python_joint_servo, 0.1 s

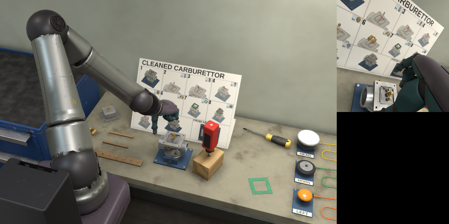R joints -35 47 -50 124 -38 -24 72, 513 -77 176, 8 -2 -100, 92 -38 8, 58, tips 15 -4 125, 15 96 126, 6 43 75, -10 40 66, -22 39 60. Torso joints 809. Base. Camera -445 -399 1097, 72 23 -65, 30 -95 0
arm.servo_j([-0.613, 0.819, -0.875, 2.165, -0.661, -0.424, 1.254])
arm.gripper.move(0.058)
arm.move_thumb(0.015, -0.004, 0.125)
arm.move_index(0.015, 0.096, 0.126)
arm.move_middle(0.006, 0.043, 0.075)
arm.move_ring(-0.010, 0.040, 0.066)
arm.move_little(-0.022, 0.039, 0.060)
torso.move(0.809)
base.move(0.000, 0.000, 0.000)

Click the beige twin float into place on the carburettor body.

arm.servo_j([-0.632, 0.865, -0.830, 2.149, -0.714, -0.575, 1.149])
arm.gripper.move(0.044)
arm.move_thumb(0.015, 0.007, 0.120)
arm.move_index(0.015, 0.086, 0.120)
arm.move_little(-0.021, 0.039, 0.060)
